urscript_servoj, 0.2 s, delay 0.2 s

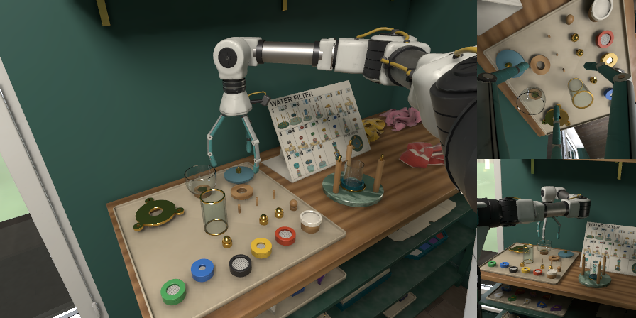R joints 69 86 -65 87 -92 93 97, 436 -557 172, -1 0 -100, 12 99 0, 131, tips 0 -72 200, 62 36 200, -62 36 200. Torso joints 389. Base. Camera 197 157 575, 28 -84 -47, -95 -29 -6
servoj([1.2103, 1.5065, -1.1378, 1.5141, -1.6028, 1.6262, 1.6929])
rq_move(64)
set_thumb([0.000, -0.072, 0.200])
set_index([0.062, 0.036, 0.200])
set_middle([-0.062, 0.036, 0.200])
set_torso([0.389])
set_base([0.000, 0.000, 0.0000])

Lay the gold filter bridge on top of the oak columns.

servoj([1.2970, 1.2679, -1.1841, 1.3308, -1.6879, 1.6518, 1.7328])
rq_move(63)
set_middle([-0.062, 0.035, 0.200])
set_base([0.000, 0.000, -0.0001])
